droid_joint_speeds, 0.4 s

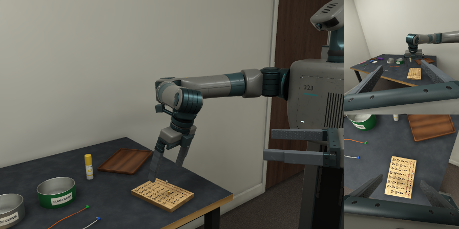R joints 87 40 -83 103 -104 111 142, 625 -292 100, 7 -33 -94, -99 -13 -2, 128. L joints 42 39 -26 123 -94 47 -12, 594 57 277, 37 -92 -9, -93 -37 2, 128. Torso joints 613. Camera 1237 387 545, -66 -70 -27, -72 69 -2

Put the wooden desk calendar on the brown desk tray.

[0.10, -0.01, -0.13, -0.05, 0.11, -0.08, 0.03, 0.00, 0.03, 0.00, 0.01, 0.00, 0.00, 0.02, 0.04, 0.00, -0.016]
